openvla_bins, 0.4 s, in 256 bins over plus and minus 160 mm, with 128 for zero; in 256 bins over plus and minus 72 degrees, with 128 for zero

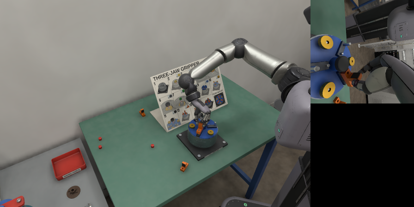R 203 91 997, -12 94 32, 87 26 -43, 5, tips 13 27 104, 13 52 105, 6 38 53, -8 36 46. Base. Camera 1721, -5 -77 -64

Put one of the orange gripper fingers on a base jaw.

128 132 131 128 128 128 0 128 128 128 128 128 128 128 128 128 128 128 128 128 128 128
